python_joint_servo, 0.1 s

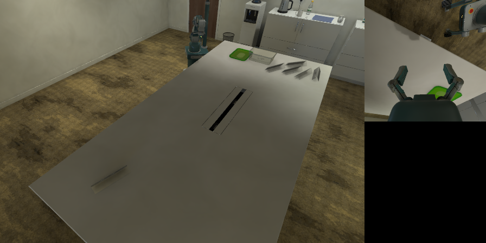R joints 5 36 46 0 98 96, 612 -50 168, 0 0 -100, -98 20 0, 70. Base. Camera 2684 -516 1044, -73 10 -68, 13 99 0
arm.servo_j([0.088, 0.626, 0.800, 0.003, 1.710, 1.684])
arm.gripper.move(0.070)
base.move(0.000, 0.000, 0.000)

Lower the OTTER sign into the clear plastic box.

base.move(0.042, -0.050, 0.044)
